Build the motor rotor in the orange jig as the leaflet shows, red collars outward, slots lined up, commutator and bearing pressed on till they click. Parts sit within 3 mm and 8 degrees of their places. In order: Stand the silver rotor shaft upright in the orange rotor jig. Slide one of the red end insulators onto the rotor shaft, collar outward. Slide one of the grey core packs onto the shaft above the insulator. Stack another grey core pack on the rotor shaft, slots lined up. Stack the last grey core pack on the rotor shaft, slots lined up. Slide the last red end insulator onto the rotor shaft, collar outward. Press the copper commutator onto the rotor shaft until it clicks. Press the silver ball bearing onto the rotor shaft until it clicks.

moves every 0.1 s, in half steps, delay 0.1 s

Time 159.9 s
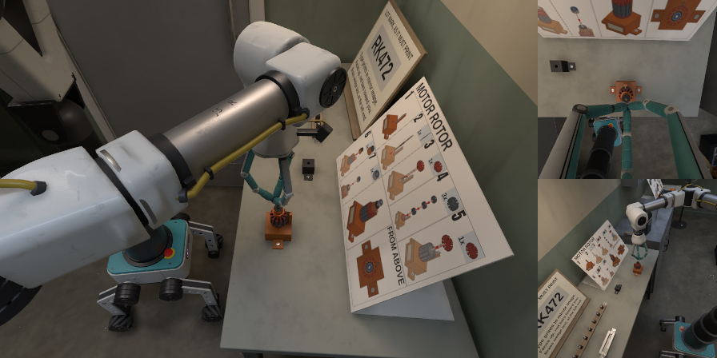C549 R499617343500600500446500416003t500493697i508505698m493503697e442543275

R498498507
hold
R497498503
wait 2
R498498501
R503502500
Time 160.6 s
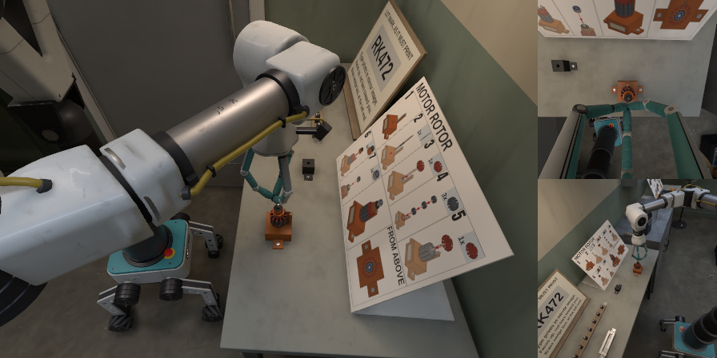C549 R498617344500600500446500416003t500493697i508505698m493503697e442543276

R506504501
R507508499
R507510499
R504512499
R503512500
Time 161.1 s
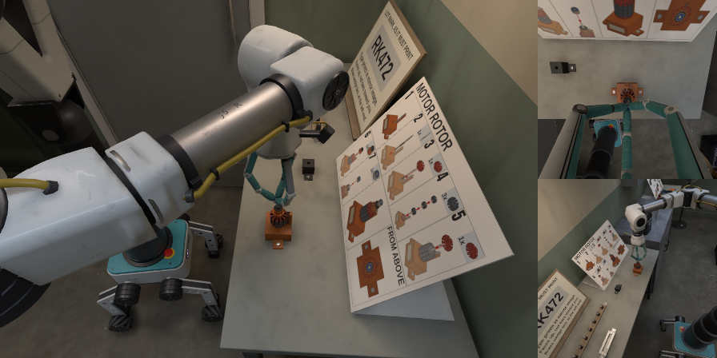C549 R500618344500600500446500416003t500493697i508505698m493503697e442544276

R500512503
R498510501
R497510503
R498508504
R498506504
